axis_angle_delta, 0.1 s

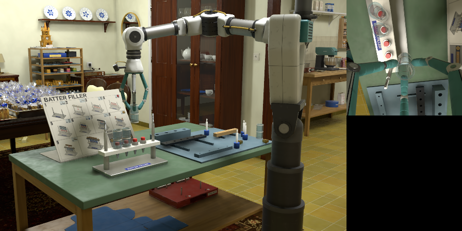R 634 -55 232, 1 -1 -100, 50 -86 2, 30, tips 0 -20 199, 20 11 199, -18 11 199. Base. Camera -200 1322 507, 42 -89 -19, -90 -43 0

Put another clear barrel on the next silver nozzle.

position: -1.6 4.9 -1.4; rotation: -0.10 -0.99 -0.08 0.5; gripper: 1.6; thumb: 0.0 0.9 -0.3; index: -1.4 -0.7 -0.4; middle: 1.4 -0.8 -0.5
base: 0.0 0.0 0.0
